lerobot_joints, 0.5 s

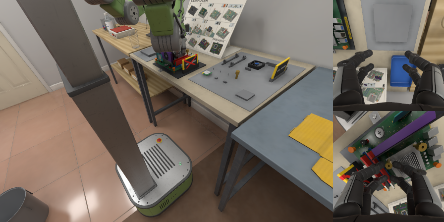R joints -44 12 5 94 122 145 108, 380 92 870, 0 0 -100, 53 85 0, 15, tips 19 -15 146, 18 16 146, -18 10 145, -18 -10 145. L joints 27 1 37 80 106 164 -14, 456 392 943, 0 0 -100, 3 100 0, 72, tips 18 44 147, 18 -44 147, -18 -44 147, -18 44 147. Torso joints 775. Base. Camera -134 -555 1193, 37 65 -66, 80 -58 -13
{"right_j1.pos": -44.1, "right_j2.pos": 11.9, "right_j3.pos": 4.9, "right_j4.pos": 94.2, "right_j5.pos": 122.4, "right_j6.pos": 144.6, "right_j7.pos": 108.3, "right_grip.pos": 12, "right_thumb_x.pos": 18.5, "right_thumb_y.pos": -14.7, "right_thumb_z.pos": 146.0, "right_index_x.pos": 18.4, "right_index_y.pos": 15.9, "right_index_z.pos": 146.2, "right_middle_x.pos": -18.4, "right_middle_y.pos": 10.1, "right_middle_z.pos": 145.0, "right_ring_x.pos": -18.4, "right_ring_y.pos": -9.6, "right_ring_z.pos": 145.3, "left_j1.pos": 27.4, "left_j2.pos": 1.0, "left_j3.pos": 37.2, "left_j4.pos": 80.0, "left_j5.pos": 105.6, "left_j6.pos": 164.4, "left_j7.pos": -13.8, "left_grip.pos": 57, "left_thumb_x.pos": 18.4, "left_thumb_y.pos": 43.9, "left_thumb_z.pos": 146.6, "left_index_x.pos": 18.4, "left_index_y.pos": -43.7, "left_index_z.pos": 146.6, "left_middle_x.pos": -18.4, "left_middle_y.pos": -43.7, "left_middle_z.pos": 146.6, "left_ring_x.pos": -18.4, "left_ring_y.pos": 44.0, "left_ring_z.pos": 146.6, "t1.pos": 775.1, "forward.pos": 0.0, "left.pos": 0.0, "turn_left.pos": 0.0}

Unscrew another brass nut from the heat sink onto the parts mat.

{"right_j1.pos": -45.2, "right_j2.pos": 11.9, "right_j3.pos": 8.1, "right_j4.pos": 90.1, "right_j5.pos": 124.3, "right_j6.pos": 142.2, "right_j7.pos": 71.6, "right_grip.pos": 0, "right_thumb_x.pos": 18.4, "right_thumb_y.pos": -3.5, "right_thumb_z.pos": 141.8, "right_index_x.pos": 18.4, "right_index_y.pos": -0.2, "right_index_z.pos": 140.8, "right_middle_x.pos": -18.4, "right_middle_y.pos": -3.7, "right_middle_z.pos": 140.4, "right_ring_x.pos": -18.4, "right_ring_y.pos": 4.6, "right_ring_z.pos": 140.2, "left_j1.pos": 27.4, "left_j2.pos": 1.0, "left_j3.pos": 37.2, "left_j4.pos": 80.0, "left_j5.pos": 105.6, "left_j6.pos": 164.4, "left_j7.pos": -13.8, "left_grip.pos": 57, "left_thumb_x.pos": 18.4, "left_thumb_y.pos": 44.2, "left_thumb_z.pos": 146.6, "left_index_x.pos": 18.4, "left_index_y.pos": -43.5, "left_index_z.pos": 146.6, "left_middle_x.pos": -18.4, "left_middle_y.pos": -43.5, "left_middle_z.pos": 146.6, "left_ring_x.pos": -18.4, "left_ring_y.pos": 44.2, "left_ring_z.pos": 146.1, "t1.pos": 775.1, "forward.pos": -0.1, "left.pos": -0.1, "turn_left.pos": 0.0}
